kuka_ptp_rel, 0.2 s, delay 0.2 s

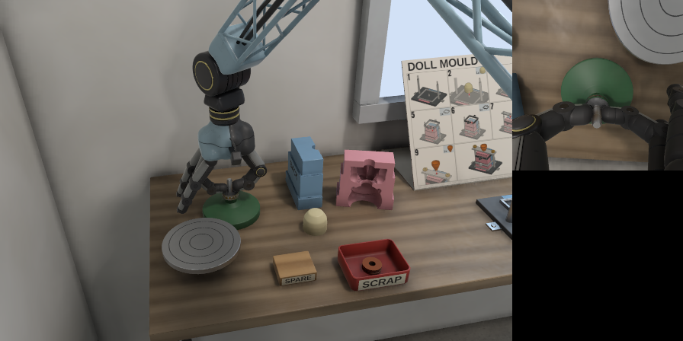R joints -19 57 15 79 -18 46 -60, 776 372 55, 0 0 -100, -17 99 0, 7, tips 0 -17 153, 30 105 172, 0 14 154, -30 102 173. Torso joints 567. Camera -65 332 639, 85 -2 -53, -4 -100 -2

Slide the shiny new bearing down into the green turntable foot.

PTP_REL {A1 -0.02, A2 0.16, A3 -0.02, A4 -0.09, A5 -0.02, A6 -0.06, A7 0.00}
GRIP(10.8)
SET_thumb({thumb_x 0.0, thumb_y -1.3, thumb_z 0.4})
SET_index({index_x 0.0, index_y -2.3, index_z 0.6})
SET_ring({ring_x 0.0, ring_y -0.9, ring_z 0.0})
